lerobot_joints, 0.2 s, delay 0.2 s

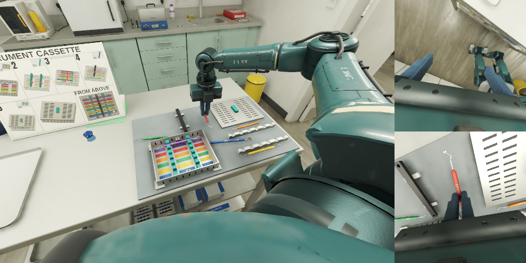R joints 98 60 -109 90 -86 77 -129, 489 -365 58, 1 1 -100, -39 -92 -1, 8. L joints 22 125 0 113 130 -98 19, 288 404 329, 0 0 -100, 0 -100 0, 110. Torso joints 436. Base. Head -35 46. Camera 95 -47 465, 57 -40 -72, -58 -81 0
{"right_j1.pos": 97.9, "right_j2.pos": 60.1, "right_j3.pos": -109.0, "right_j4.pos": 89.6, "right_j5.pos": -85.6, "right_j6.pos": 77.4, "right_j7.pos": -128.9, "right_grip.pos": 7, "left_j1.pos": 21.6, "left_j2.pos": 124.8, "left_j3.pos": 0.1, "left_j4.pos": 112.5, "left_j5.pos": 129.6, "left_j6.pos": -97.9, "left_j7.pos": 18.6, "left_grip.pos": 100, "t1.pos": 435.8, "forward.pos": 0.0, "left.pos": 0.0, "turn_left.pos": 0.0, "pan.pos": -35.5, "tilt.pos": 45.9}

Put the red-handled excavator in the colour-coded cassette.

{"right_j1.pos": 101.6, "right_j2.pos": 60.0, "right_j3.pos": -108.1, "right_j4.pos": 97.0, "right_j5.pos": -85.3, "right_j6.pos": 81.1, "right_j7.pos": -104.6, "right_grip.pos": 0, "left_j1.pos": 21.6, "left_j2.pos": 124.7, "left_j3.pos": 0.1, "left_j4.pos": 112.5, "left_j5.pos": 129.5, "left_j6.pos": -97.9, "left_j7.pos": 18.6, "left_grip.pos": 100, "t1.pos": 436.0, "forward.pos": -0.1, "left.pos": -0.1, "turn_left.pos": 0.0, "pan.pos": -35.4, "tilt.pos": 45.9}
